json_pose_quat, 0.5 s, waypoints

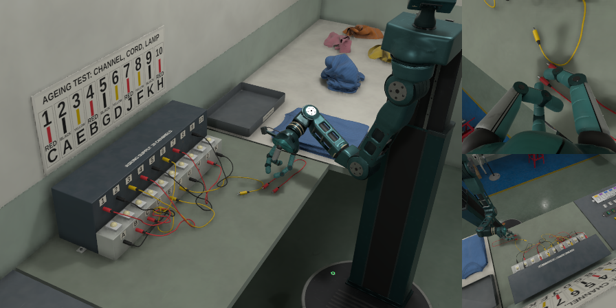R 206 -371 855, 54 -13 -83, -84 -2 -54, 27, tips 0 30 107, 16 9 152, -16 9 152. Base. Camera 1710 464 2009, -70 -47 -53, -57 82 3
{"arm": {"position": [0.206, -0.371, 0.855], "rotation": [0.152, -0.669, 0.684, -0.247], "gripper": 0.027, "thumb": [0.000, 0.030, 0.107], "index": [0.016, 0.009, 0.152], "middle": [-0.016, 0.009, 0.152]}, "base": [0.000, 0.000, 0.000]}

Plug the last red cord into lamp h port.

{"arm": {"position": [0.175, -0.348, 0.831], "rotation": [0.172, -0.681, 0.690, -0.177], "thumb": [0.000, 0.030, 0.106]}}
